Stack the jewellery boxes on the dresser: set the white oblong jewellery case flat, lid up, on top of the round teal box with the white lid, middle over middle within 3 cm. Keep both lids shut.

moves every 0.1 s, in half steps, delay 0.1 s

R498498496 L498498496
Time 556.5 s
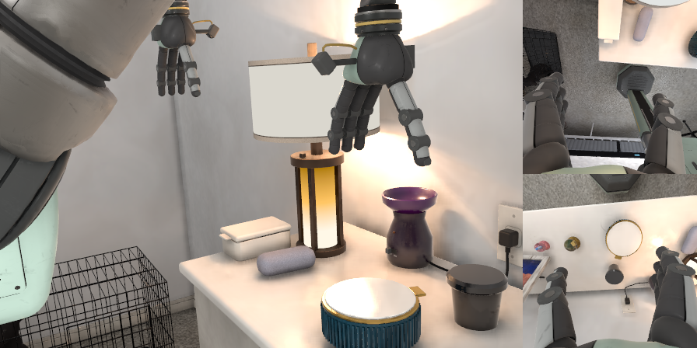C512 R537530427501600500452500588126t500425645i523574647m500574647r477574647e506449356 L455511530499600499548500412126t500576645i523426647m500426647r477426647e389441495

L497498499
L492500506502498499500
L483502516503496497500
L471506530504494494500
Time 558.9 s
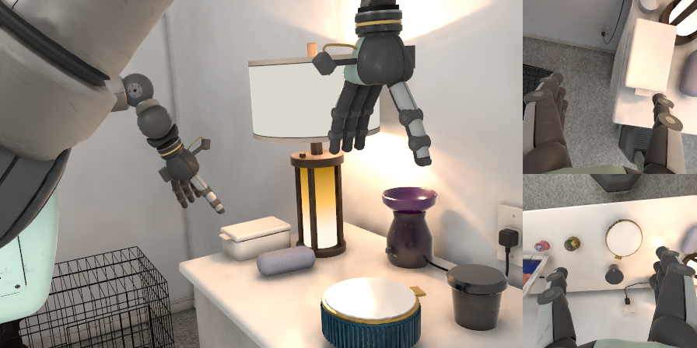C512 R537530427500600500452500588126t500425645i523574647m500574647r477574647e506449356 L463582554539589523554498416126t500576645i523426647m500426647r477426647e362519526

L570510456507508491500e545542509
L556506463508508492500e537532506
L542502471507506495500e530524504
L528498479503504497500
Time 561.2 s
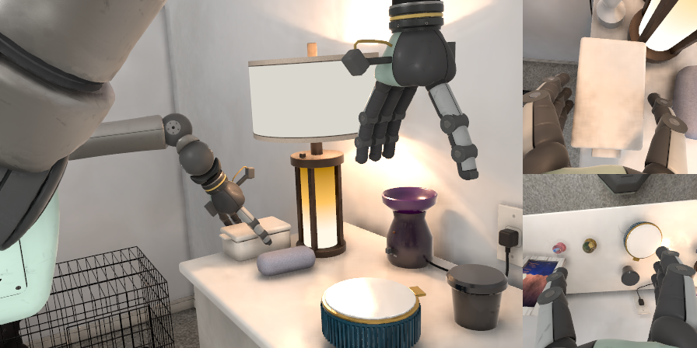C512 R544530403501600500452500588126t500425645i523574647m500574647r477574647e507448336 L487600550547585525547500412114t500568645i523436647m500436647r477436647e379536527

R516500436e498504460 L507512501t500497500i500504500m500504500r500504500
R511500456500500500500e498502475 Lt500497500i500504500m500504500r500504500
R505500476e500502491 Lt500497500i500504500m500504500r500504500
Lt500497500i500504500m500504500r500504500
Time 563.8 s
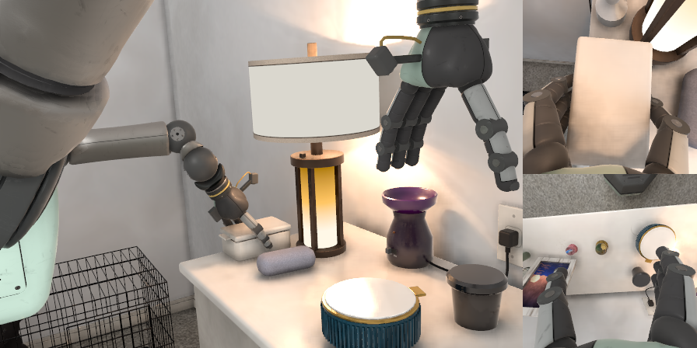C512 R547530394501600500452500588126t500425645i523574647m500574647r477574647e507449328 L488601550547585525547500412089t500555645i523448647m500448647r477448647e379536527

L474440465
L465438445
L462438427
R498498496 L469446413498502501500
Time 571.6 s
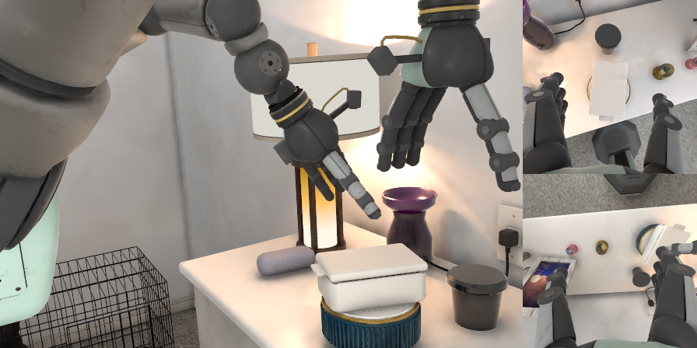C512 R547530393501600500452500588126t500425645i523574647m500574647r477574647e506449328 L528551440552585508515500401126t500576645i523426647m500426647r477425647e450471493

done
